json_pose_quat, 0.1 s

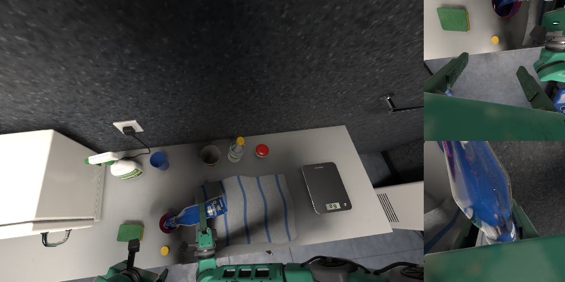R 301 3 130, 97 -25 -2, 0 -8 100, 55. L 184 216 217, 0 0 -100, -59 -81 0, 104. Base. Head -22 68. Camera 253 -21 864, 35 -14 -93, -37 -93 0
{"right": {"position": [0.301, 0.003, 0.130], "rotation": [0.537, 0.581, 0.414, 0.450], "gripper": 0.055}, "left": {"position": [0.184, 0.216, 0.217], "rotation": [0.000, 0.951, -0.309, 0.002], "gripper": 0.104}, "base": [0.000, 0.000, 0.000], "head": [-0.382, 1.186]}

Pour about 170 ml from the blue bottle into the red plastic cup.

{"right": {"position": [0.301, 0.003, 0.132], "rotation": [0.543, 0.575, 0.418, 0.447], "gripper": 0.051}}
